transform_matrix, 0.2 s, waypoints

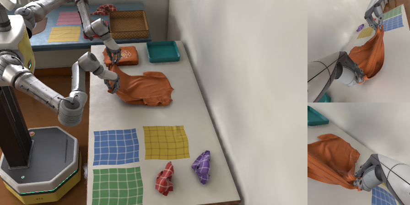R 567 -141 144, 1 0 -100, 100 -9 1, 0, tips 17 40 135, 25 54 136, 6 54 136, -11 51 131. L 582 128 139, 0 0 -100, -70 71 -1, 0, tips 18 -45 135, 27 -54 136, 5 -53 135, -11 -51 131. Base. Camera 590 -1510 1288, 11 73 -68, 99 -14 2
right matrix: 0.092 0.996 0.009 0.567 0.996 -0.092 -0.001 -0.141 0.000 0.010 -1.000 0.144; gripper: 0.000; thumb: 0.017 0.040 0.135; index: 0.025 0.054 0.136; middle: 0.006 0.054 0.136; ring: -0.011 0.051 0.131
left matrix: -0.712 -0.702 0.003 0.582 -0.702 0.712 -0.005 0.128 0.002 -0.005 -1.000 0.139; gripper: 0.000; thumb: 0.018 -0.045 0.135; index: 0.027 -0.054 0.136; middle: 0.005 -0.053 0.135; ring: -0.011 -0.051 0.131
base: 0.000 0.000 0.000

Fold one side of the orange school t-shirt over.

right matrix: 0.113 0.994 0.000 0.550 0.994 -0.113 0.002 -0.138 0.002 0.000 -1.000 0.127; thumb: 0.024 0.087 0.107; index: 0.018 0.027 0.121; middle: 0.005 0.037 0.126; ring: -0.011 0.052 0.131
left matrix: -0.738 -0.674 -0.003 0.569 -0.674 0.738 -0.003 0.130 0.004 -0.001 -1.000 0.123; thumb: 0.024 -0.090 0.107; index: 0.017 -0.026 0.120; middle: 0.005 -0.039 0.127
